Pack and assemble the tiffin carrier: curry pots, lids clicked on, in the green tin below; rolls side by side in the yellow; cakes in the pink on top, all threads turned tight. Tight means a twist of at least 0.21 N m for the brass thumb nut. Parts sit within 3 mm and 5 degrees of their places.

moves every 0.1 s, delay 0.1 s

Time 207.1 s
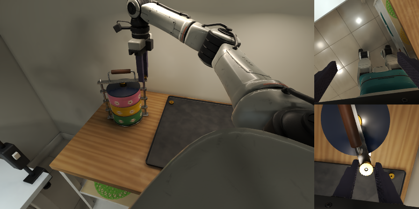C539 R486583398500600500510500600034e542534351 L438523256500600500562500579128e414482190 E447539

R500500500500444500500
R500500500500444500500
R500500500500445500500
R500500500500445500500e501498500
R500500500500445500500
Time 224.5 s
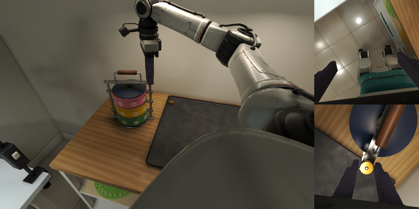C539 R494582391500600500460500592034e554534350 L438522256500600500562500579128e414482190 E447539

R500500500500444500500
R500500500500444500500e500497500
R500500500500445500500
R500500500500445500500
R500500500500445500500
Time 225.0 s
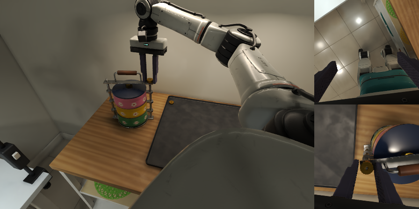C539 R494582391500600500401500511034e554534350 L438523256500600500562500579128e414482190 E447539

R500500500500448500500
R500500500500467500500
hold
hold
hold
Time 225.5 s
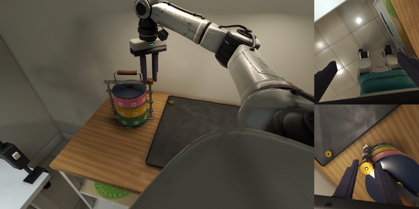C539 R494582391500600500412500453034e554534350 L438523256500600500562500579128e414482190 E447539

R500500500500500500466
hold
hold
hold
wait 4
R500500500500523500500e500497500
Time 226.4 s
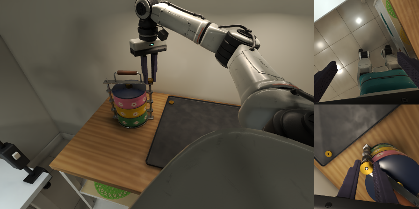C539 R494582391500600500412500453026e554534350 L438523256500600500562500579128e414482190 E447539

R500500500500547500500
R500500500500555500500
R500500500500555500500
R500500500500555500500
R500500500500556500500e500498500
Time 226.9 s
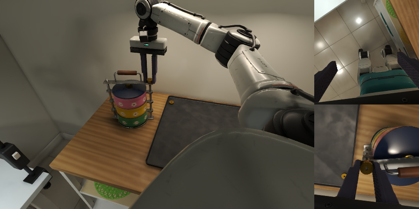C539 R494582391500600500411500546026e554534350 L438523256500600500562500579128e414482190 E447539

R500500500500556500500
R500500500500555500500
R500500500500555500500
R500500500500556499500
R501500500500556499500e499498500
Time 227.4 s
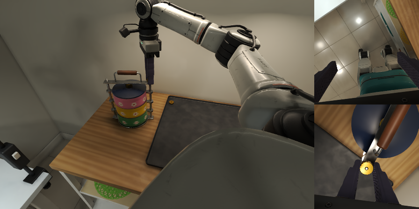C539 R494582391500600500495500600026e553534350 L438522256500600500562500579128e414482190 E447539

R501500500500555500500
R501499500500555500500
R500499500500556500500
R500499499500556500500e500498500
R500499499500555500500
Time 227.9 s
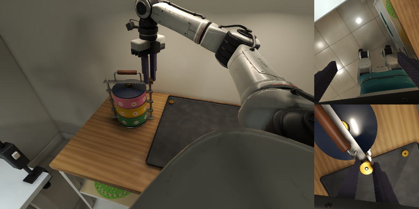C539 R494582391500600500584500554026e554534350 L438522256500600500562500579128e414482190 E447539

R500499499500555500500
R500499499500556500500
R500499499500556499500
R500499499500555499500e499498500
R500499499500555500500
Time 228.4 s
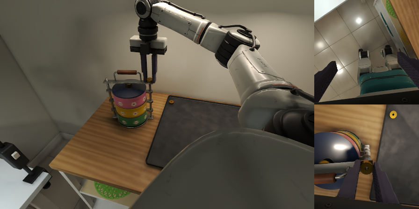C539 R494582391500600500589500455026e554534350 L438522256500600500562500579128e414482190 E447539

R500499499500555500500
R500499499500556500500
R500499499500556500500e500498500
R500499500500555500500
R500499500500551500500
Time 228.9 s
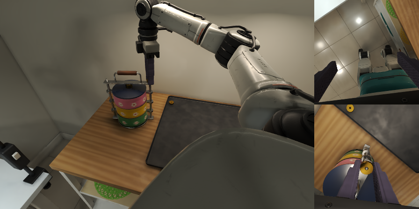C539 R494583391500600500506500400026e554534350 L438523256500600500562500579128e414482190 E447539

R500499500500533500500
R500499500500512500510
R500499500500502500508
hold
hold
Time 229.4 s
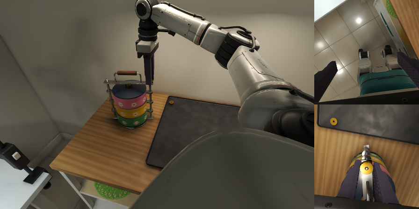C539 R494582391500600500476500403036e554535350 L438523256500600500562500579128e414482190 E447539

R500500500500496500500
R500500500500477500500
R500500500500457500500
R500500499500447500500
R500501500500446500500e500497500
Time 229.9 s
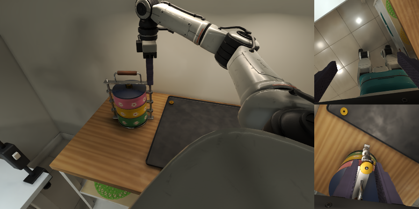C539 R494582391500600500530500405034e554535350 L438523256500600500562500579128e414482190 E447539

R500501500500446500500
R500500500500446500500
R500500500500445500500
R500500500500445500500
R500500500500446500500e499497500
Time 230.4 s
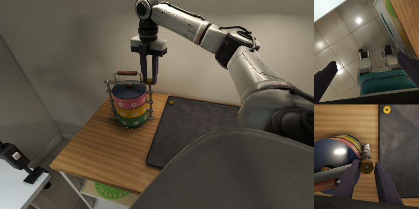C539 R494583391500600500597500476034e554535350 L438523256500600500562500579128e414482190 E447539

R500500500500446500500
R500499500500446500500
R500500500500446500500
R500500500500446500500
R500500500500446500500e500497500
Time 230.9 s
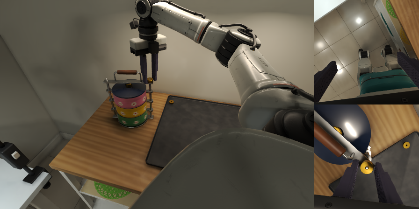C539 R494581391500600500571501570034e554534350 L438522256500600500562500579128e414482190 E447539

R500500500500446500500
R500500500500445500500
R500501500500445500500
R500500500501446500500
R500500500501446500500
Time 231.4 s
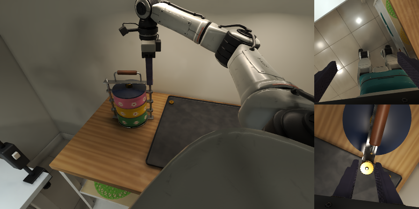C539 R494582391500600500477500597034e554534350 L438522256500600500562500579128e414482190 E447539

R500500500500446500500e500497500
R500500500500446500500
R500499501500446500500
R500500500500446500500
R500500500500445500500
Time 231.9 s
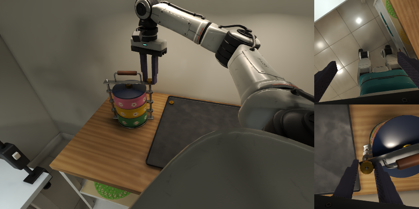C539 R494582391500600500405500531034e554534350 L438523256500600500562500579128e414482190 E447539

R500500500500445500500e500498500
R500500500500450500500
R500500500500469500500
R500500500500489500500
hold
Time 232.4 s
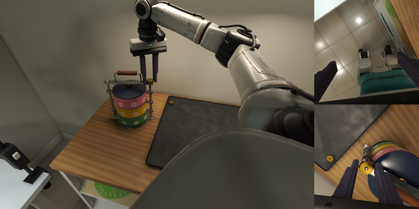C539 R494582391500600500407500463034e554534350 L438523256500600500562500579128e414482190 E447539

R500500500
R500500500500500500466
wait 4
R500500500
hold
hold
R500500500500522500500
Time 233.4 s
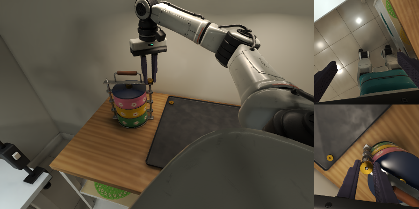C539 R494582391500600500407500463027e554534350 L438523256500600500562500579128e414482190 E447539

R500500500500545500500
R500500500500553500500
R500500500500553500500e500498500
R500500500500553500500
R500500500501553500500
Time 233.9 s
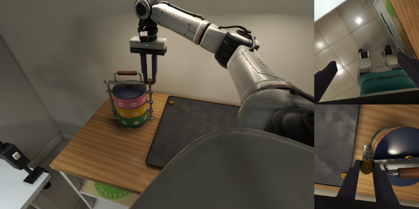C539 R494583391500600500410500543027e554534350 L438523256500600500562500579128e414482190 E447539

R500500500501554500500
R500500500500554500500e501498499
R500500500500553500500
R501500500500553500500
R500500500500554500500
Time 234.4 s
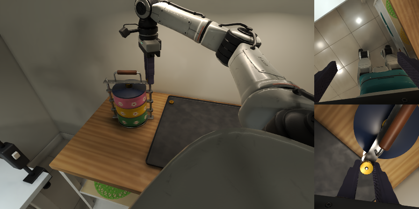C539 R494582391500600500488500599027e554533350 L438522256500600500561500579128e414482190 E447539

R500500500500555500500
R500500500500555500500
R500500500500554500500e500498500
R500500500500554500500
R500500500500555500500
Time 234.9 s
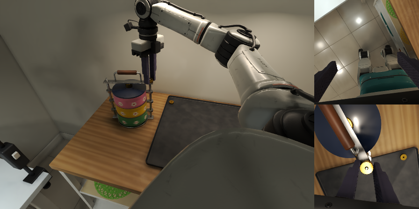C539 R494582391500600500577500564028e554534350 L438522256500600500562500579128e414482190 E447539

R500500500500554500500
R500500500500554500500
R500500499500555500500e500498500
R500500499500554500500
R500500500500554500500
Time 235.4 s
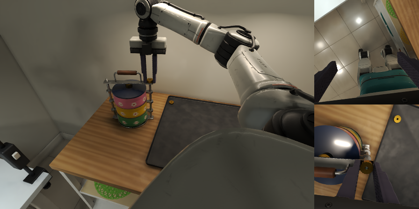C539 R494582391500600500595500469028e553534350 L438522256500600500561500579128e414482190 E447539

R500500501500553500500
R501500500500549500500
R500500500500544500500e502498499
R500500500500541500500
R500500500500541500500
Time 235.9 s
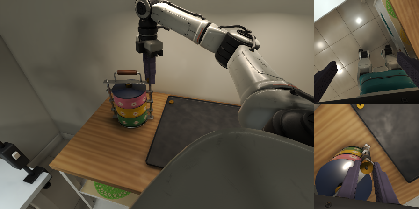C539 R494582391500600500535500406028e554534350 L438522256500600500562500579128e414482190 E447539

R501500500500541500500
R501500500500538500500
R500500500500523500500
R500500500500509500500
hold
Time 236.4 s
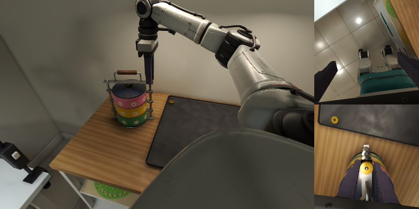C539 R494582391500600500478500402027e554534350 L438522256500600500562500579128e414482190 E447539

hold
R500500500500501500511
hold
hold
hold
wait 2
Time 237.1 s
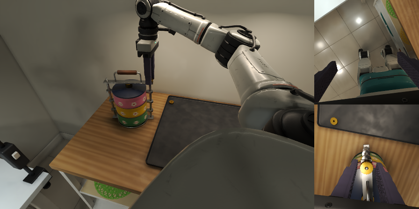C539 R494582391500600500477500403038e554534350 L438522256500600500562500579128e414482190 E447539

hold
hold
R500489500
R500480500500498500496
R502481502501492500500
R507487506502484501500
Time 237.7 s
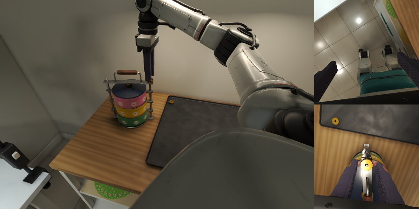C539 R494576392500600500482500402035e553533350 L438522256500600500562500579128e414482190 E447539

R512495510502473502500e511496498
R515503513503463503500
R515511514504459503500
R516518514505458503500
R517525514506458502500
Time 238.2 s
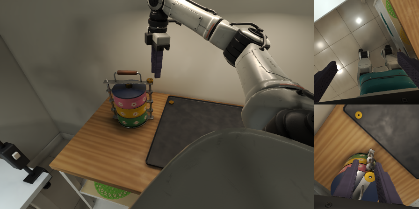C539 R502579398493600505546507411034e561534348 L438522256500600500562500579128e414482190 E447539

R517529514507459501500
R516531514507459501500
R516532514508458501500
R517532514509458500500
R517531514509459500500
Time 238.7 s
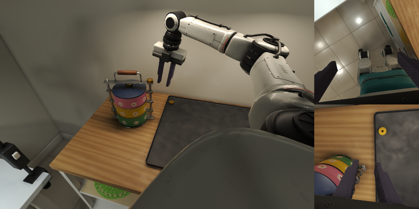C539 R511596406486598511594517471034e572539345 L438522256500600500562500579128e414482190 E447539

R516531514509459499500
R517531514511459498500
R517532514511459498500
R517531514512460498500
R515530514512461498500
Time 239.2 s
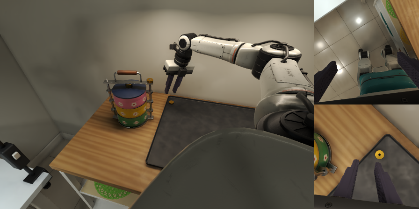C539 R520613413478596516587512548034e578541342 L438522256500600500562500579128e414482190 E447539

R515527513511464498500
R512521509509473498500
R508514506507482498500
R503506503504491499500
hold
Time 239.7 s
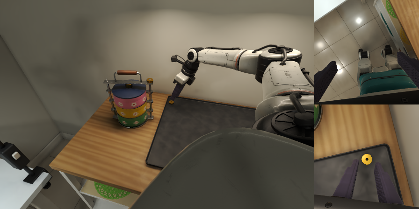C539 R525623418473595519558500581034e579542341 L438522256500600500562500579128e414482190 E447539

R500500500
hold
R500501500
R498507501
R496514503
R495520504
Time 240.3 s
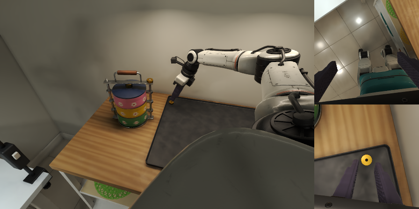C539 R524626418473595519558500581034e577543342 L438522256500600500562500579128e414482190 E447539

R494522504
R494519503
R496514503
R499507502
R499502501
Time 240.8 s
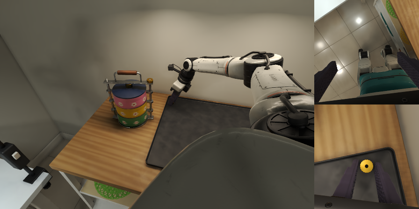C539 R522635420474595519558500581034e573547344 L438522256500600500562500579128e414482190 E447539

hold
hold
R500501500500500500466
hold
hold
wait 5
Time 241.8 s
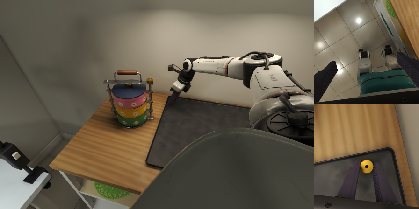C539 R522635420473595519558500581027e573547344 L438522256500600500562500579128e414482190 E447539

R499491498
R498482494500501500500
R497479482500505500500
R495482468500508500500
R493485458500510500500
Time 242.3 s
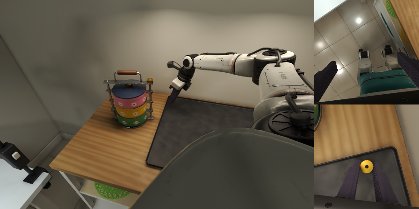C539 R521627412475595521564499577027e581542340 L438522256500600500562500579128e414482190 E447539

R492488452499511500500
R491490449499512500500
R491490449499512501500
R492490449499512501500
R492490449499513500500
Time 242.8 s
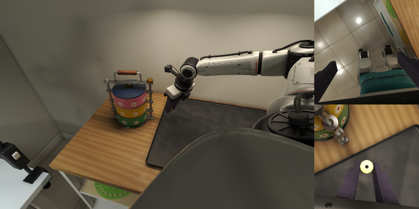C539 R516621386480594527579500561027e592535332 L438522256500600500562500579128e414482190 E447539

R492490451499512500500
R493491455499511500500
R494493466499508500500
R496496478499505500500
R498499489499503500500
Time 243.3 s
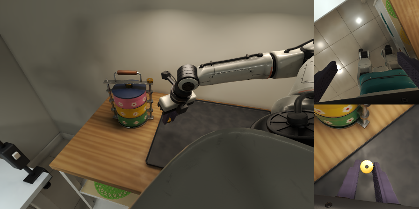C539 R513616365485594529589500546027e594533330 L438522256500600500562500579128e414482190 E447539

R499500496
hold
hold
B500500501
B500500511
B500500528
